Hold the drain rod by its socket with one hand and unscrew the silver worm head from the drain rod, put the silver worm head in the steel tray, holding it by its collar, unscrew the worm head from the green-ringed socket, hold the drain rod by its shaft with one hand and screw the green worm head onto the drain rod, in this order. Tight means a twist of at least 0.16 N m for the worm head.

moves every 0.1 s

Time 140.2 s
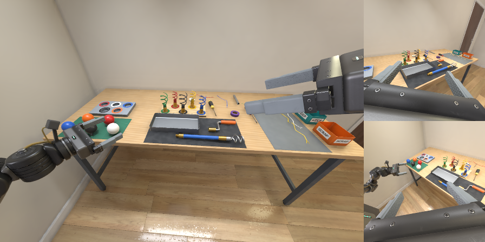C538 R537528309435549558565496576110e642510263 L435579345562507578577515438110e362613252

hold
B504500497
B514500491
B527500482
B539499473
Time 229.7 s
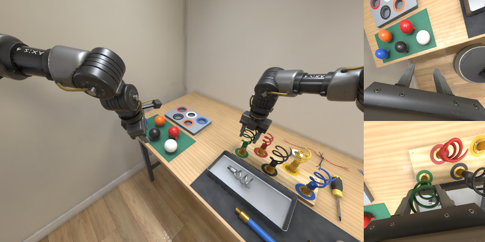C538 R579614364500600500580500440054e604524309 L464592346509594532524530407047e401509313

R499499499500437500500
R500499499500437500500e499499500
R500499499500436500500e500501500
R500499499500437500500e500501500
R500499499500438500500e500500500
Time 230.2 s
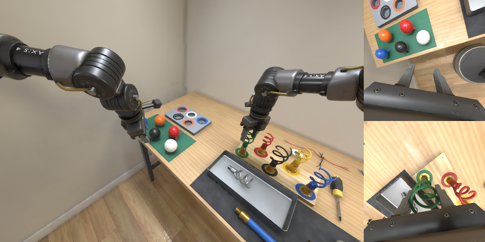C538 R579614363500600500590500544054e604524309 L464592346509594532524530407047e401509313

R500499499500437500500
R500499499500437500500e500499500
R500499499500437500500e502503500
R500499499500437500500
R500499499500436500500e500499499
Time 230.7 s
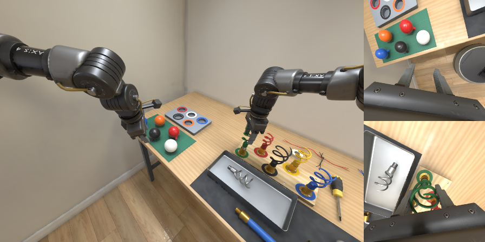C538 R579614363500600500501500600054e603523309 L464592346509594532524530407047e401509313

R500498500500440500500
R500497500500461500500
R500495500
hold
hold
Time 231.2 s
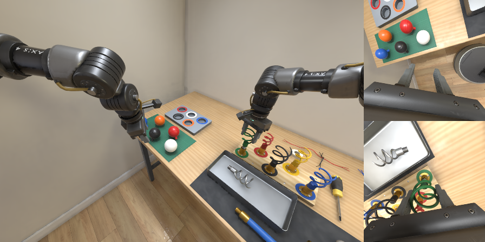C538 R579613363500600500456500590054e603522309 L464592346509594532524530407047e401509313

hold
R500489500
R499477499
R499463497504500500500
R499455495508500499500
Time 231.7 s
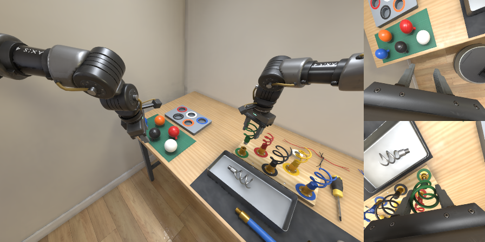C538 R579603363500600504457497590054e603517306 L464592346509594532524529407047e401509313

R500452492512500499500
R499453490515500499500
R499456490516500498500
R498460491515500498500
R498469493511500499500
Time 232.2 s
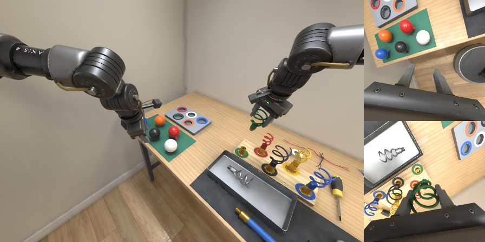C538 R578581359503596529456476587054e613504292 L464592346509594532524530407047e401509313

R499478495508500500500
R500488497504500500500
hold
hold
hold
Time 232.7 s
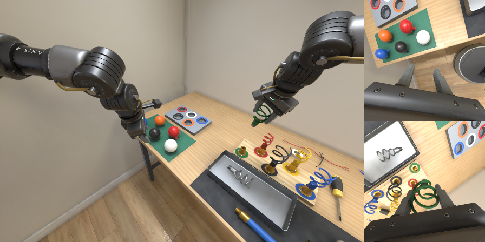C538 R578577357503594533456471585054e616501288 L464592346509594532524530407047e401509313

hold
B499500495
B498500486
B496500478
L502499499 B493500469
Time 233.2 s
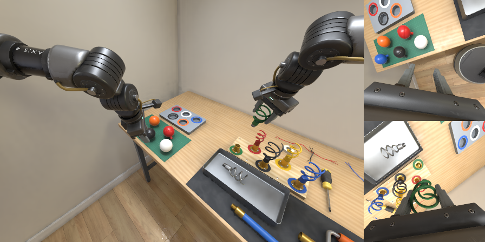C538 R579577357503594533456472585054e615501290 L465592346509594532524529407047e400509312

R502499499 B491500461
B490500455
R501499498 B489501448
L500500500 B488501440
B486501434
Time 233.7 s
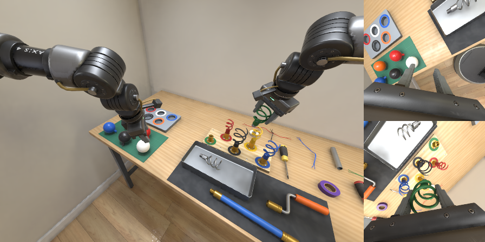C538 R579577357503594533456472585054e614501291 L465592346509594532524529407047e399509311

B485501430
R501498498 L501499498 B485501427
B485501424
L500500500 B484501422
B485501424
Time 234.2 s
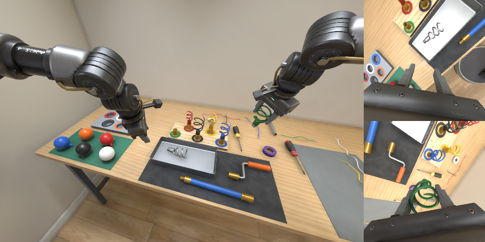C538 R579577357503594533456471585054e614501292 L465592346509594532524529407047e399509311

B485501423
B485501425
B486501430
B487501435
B488501440
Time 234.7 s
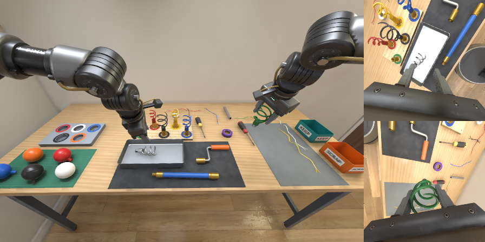C538 R579577357503594533456471585054e614501291 L465592346509594532524530407047e399509312

L498500500 B490501447
B491501454
R498499501 B493501459
B495501470
L499500500 B496501478
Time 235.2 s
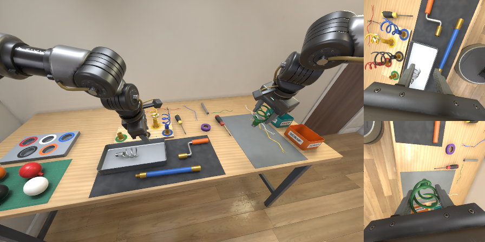C538 R579577357503594533456471585054e615501289 L465592346509594532524530407047e400509313

R498500501 L498500500 B498501487
L498500499
hold
hold
hold
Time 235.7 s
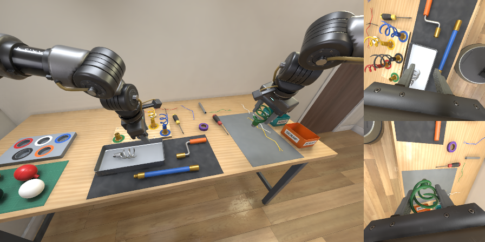C538 R579577358503594533456472585054e616501288 L465592346509594532524529407047e401509313

R500499499
hold
hold
hold
R494503498498497505500 L507510497498501499488 B500500500
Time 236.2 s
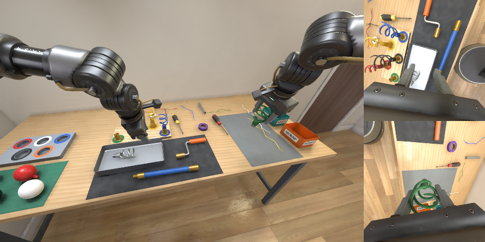C538 R578577358503594533456471585054e616501288 L465592346509594532524529407047e401509313

R487507495496493512500 L517521494495502497500
R480512493494490519500 L527534491493502496500
R475515492493488524500 L532541489491503495500
R472517491493486527500 L534544488490503495500
R471516490493485528500 L532542489490503494500
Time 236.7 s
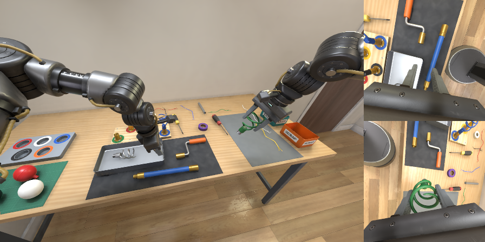C538 R566584354463591519451464579054e626513288 L479611341517597518521514403035e408521322

R470514490492486529500 L529538489492503495500e517530516
R471513490492488529500 L525533490493503495500e515526512
R473512490493489528500 L521527492494503496500
R476511490495488525500 L517522494495502497500
R480508491498488523500 L512515495497501498500
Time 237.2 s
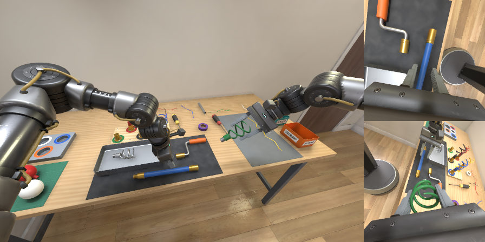C538 R553591349424565496454451574054e634533290 L490626337524597506517502402035e416534328

R482507492500489521500 L508511496498501498500
R485506494501491517500 L504505498
R488505495502492514500
R491503496504493511500
R494502497505495508500
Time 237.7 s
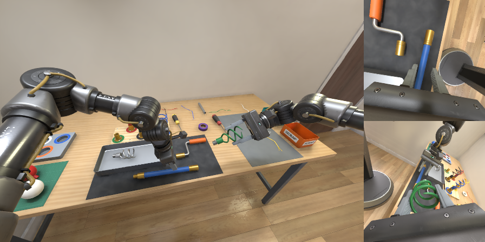C538 R547594346411544486458437565054e635547292 L492628337525597505517500401035e417537329

R497501498503497504500
R499500499
L500500500
hold
R500499500500500501500
hold
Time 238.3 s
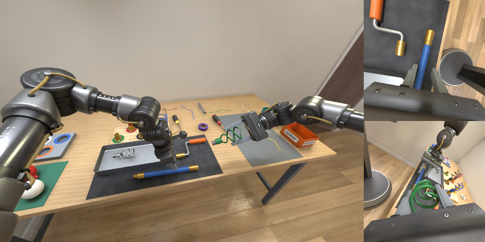C538 R546594346411542485459435564054e635548293 L492628337525597505517500401035e417537329

hold
R501500500 L504509501
R502500500 L508518503
R503500501 L510524503
R503499502 L510525503
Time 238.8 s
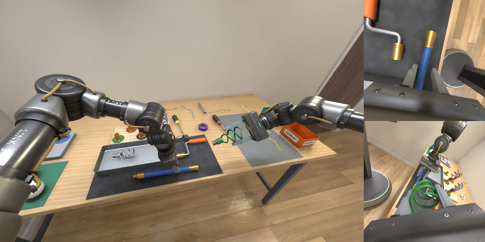C538 R547594346411542485459435564054e635548292 L495635338525597504517500401035e421542330

R502499501 L508523502
R501499500 L506520501
R501499500 L504515501
L503510500
R501499500 L501505500
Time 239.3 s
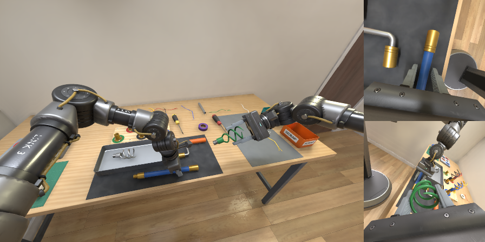C538 R548594347411542485459435564054e635548292 L498643338525597505517500401035e425549332

hold
L500500500
hold
hold
L500500500500500500472
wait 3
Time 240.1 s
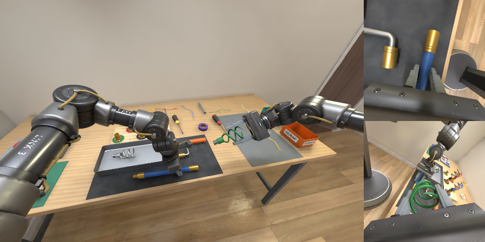C538 R548594347411542485459435564054e635548292 L498644338525597504517500401022e425550332

hold
hold
L499495500500500497500
L499486500502500493500
L498477500504500487500
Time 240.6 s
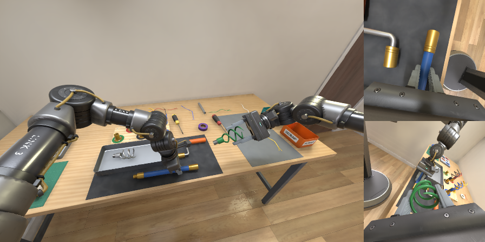C538 R548594347410542485459435564054e635548292 L497642338529595505517500401021e421549331

L497469499506500483500
R494501498 L494467499507499482500e450497486
R485506497501500500500 L494469499507499484500
R477511496502500500500 L494475499506499487500
R472513496502499501500 L494479499506499490500
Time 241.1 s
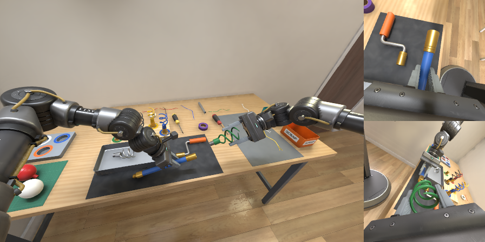C538 R543595346411543486459434563054e634549294 L495626338554582516519507402021e399548325

R472512495502499501500e490505510 L495484499505499492500
R476510495502499501500e492503509 L496488499504499494500
R482507496503499501500e493504506 L498493499
R488506498e496506505 L499496499501499499500
R493503499e497504503
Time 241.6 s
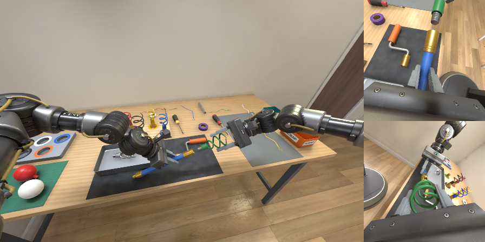C538 R532601344410542486458431559054e630553298 L494622338561576522521511403021e391550321

R496502499e499503502 L500499500500500500500
hold
R500499499
hold
L500499499
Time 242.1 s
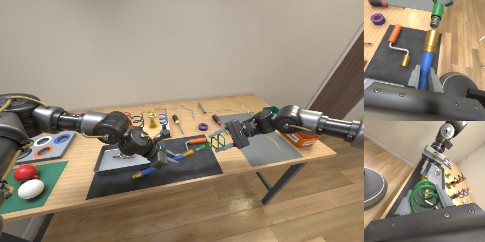C538 R531602344410542486458431560054e630553298 L494622338561576522521511403021e391551321

hold
hold
hold
R500499499
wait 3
R497499498500499500500
R495499497
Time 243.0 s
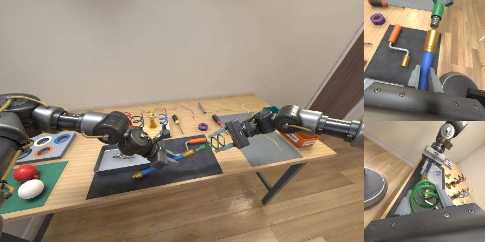C538 R530602344411542485458431559054e629553298 L494622338561576522521511403021e391551321

R494499497
R494499498
R494500498500500500500
R494500498
R494501498
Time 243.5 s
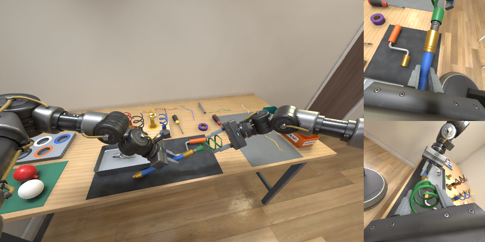C538 R527602343411543485457432559054e628553299 L494622338561576522521511403021e391551321

R495501498
R497501499
hold
R498500499
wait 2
R498500499493503499500
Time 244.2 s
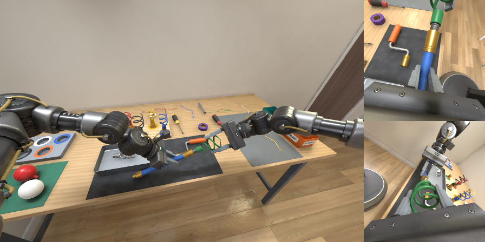C538 R527603343411542485457432559054e628554300 L493622338561576522521511403021e391550321

R498500499484507497500
R498500499474512496500
R498500499465517495500
R498500499455522493500
R497499500447525492500
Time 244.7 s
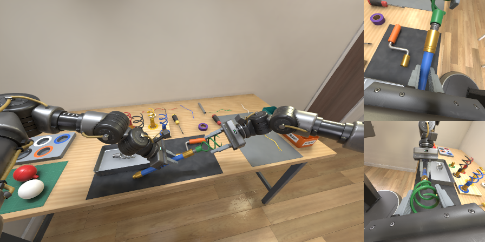C538 R526602343410542485472473592054e628557300 L493622338561576522521511403021e391550321

R497500500443527491500
R498500500442528491500
R498500500442528491500
R498500500443528492500
R498500500442528491500e499509498
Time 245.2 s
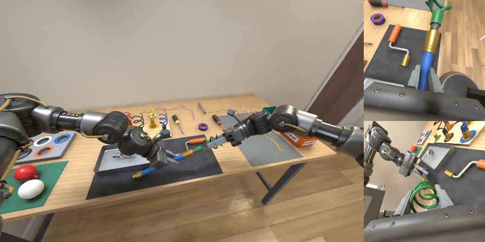C538 R526602343410542486519565573054e628564299 L493622338561576522521511403021e391550321

R498501500442528491500
R498501500442528491500
R498501499443528491500
R498501499442528491500
R498501499443528491500
